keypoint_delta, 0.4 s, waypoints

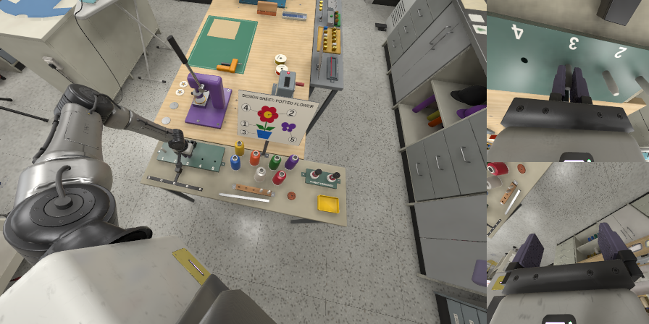R 411 291 -102, 0 100 0, 77 0 -63, 94. L -313 837 373, 0 100 0, -98 0 20, 12. Base. Head 39 69. Camera 895, 0 93 36, 100 0 0

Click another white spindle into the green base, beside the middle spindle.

R500500500 L500500500487500502513500497 B500500500
